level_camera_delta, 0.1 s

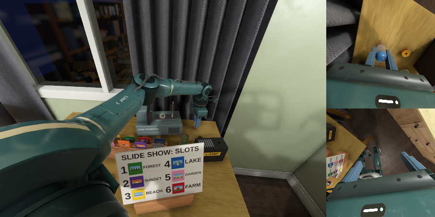R 412 90 -17, 0 100 0, 75 0 -66, 110. L 185 459 532, 1 100 1, 6 1 -100, 26. Base. Head 41 34. Camera 504, 0 56 83, 100 0 0

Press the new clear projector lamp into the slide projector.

L500478500500500500491 B500500500
